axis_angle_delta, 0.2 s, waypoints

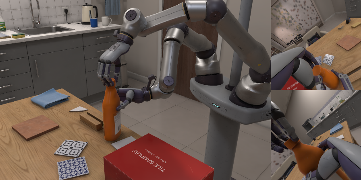R 678 96 142, 84 49 -21, 50 -86 0, 60, tips 17 6 137, 25 82 137, 6 83 137, -15 86 134. L 677 103 251, 0 0 -100, -91 -41 0, 30, tips 17 -27 137, 25 -74 138, 6 -72 138, -13 -66 134. Camera 906 998 589, -32 -87 -38, -94 35 -1

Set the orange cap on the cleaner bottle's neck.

right position: -0.1 0.0 0.0; rotation: 0.94 0.29 -0.15 0.3; gripper: 4.5; thumb: 0.3 4.2 -0.8; index: -0.1 -1.9 -0.4; middle: 0.0 -1.1 -0.3; ring: 0.0 -0.6 -0.1
left position: -0.1 0.0 -0.1; rotation: -0.03 0.01 -1.00 18.0; gripper: 1.5; thumb: 0.3 -3.7 -1.4; index: -0.2 2.5 -0.9; middle: 0.0 1.5 -0.6; ring: 0.0 0.0 0.0
